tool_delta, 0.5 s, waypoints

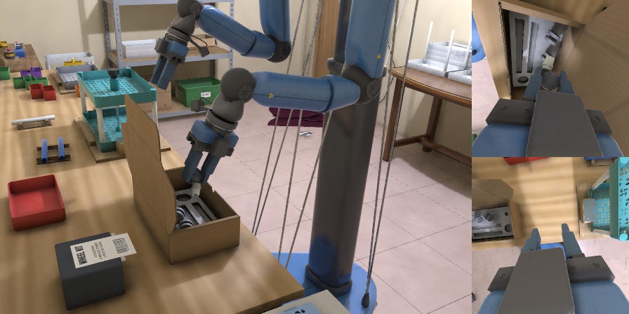R -211 344 1244, -39 89 -23, -50 0 87, 43. L -81 457 887, -41 91 -5, -79 -38 -49, 33. Base. Camera 617, 1 42 91, 100 -2 0

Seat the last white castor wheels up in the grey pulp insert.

R500500500 L389503538513443460490 B500500500
